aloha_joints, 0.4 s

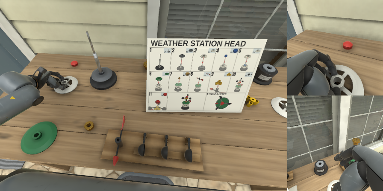R joints -43 75 77 114 93 -81 59, 397 -552 1123, 34 45 -82, 71 -70 -9, 96, tips 17 -13 122, 29 106 123, 6 107 125, -18 107 121. L joints -19 75 -5 112 44 -35 86, 530 447 774, 29 -45 -84, -76 -64 8, 12, tips 17 -26 108, 26 -65 110, 6 -44 66, -13 -41 59. Torso joints 546. Base. Head 5 54. Camera 123 7 1291, 58 5 -81, 9 -100 0
[-0.324, 1.313, -0.085, 1.963, 0.763, -0.610, 1.494, 0.13, 0.017, -0.026, 0.108, 0.026, -0.065, 0.110, 0.006, -0.044, 0.066, -0.013, -0.041, 0.059, -0.758, 1.304, 1.349, 1.992, 1.629, -1.417, 1.035, 1.00, 0.017, -0.013, 0.122, 0.029, 0.106, 0.123, 0.006, 0.107, 0.125, -0.018, 0.107, 0.121, 0.546, 0.000, 0.000, 0.000, 0.090, 0.948]

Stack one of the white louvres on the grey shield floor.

[-0.342, 1.371, -0.010, 2.010, 0.828, -0.658, 1.508, 0.00, 0.018, -0.029, 0.107, 0.026, -0.059, 0.107, 0.006, -0.045, 0.065, -0.013, -0.042, 0.057, -0.758, 1.304, 1.348, 1.991, 1.629, -1.417, 1.034, 1.00, 0.017, -0.013, 0.122, 0.029, 0.106, 0.124, 0.006, 0.107, 0.125, -0.018, 0.107, 0.121, 0.546, 0.000, 0.000, 0.000, 0.090, 0.948]
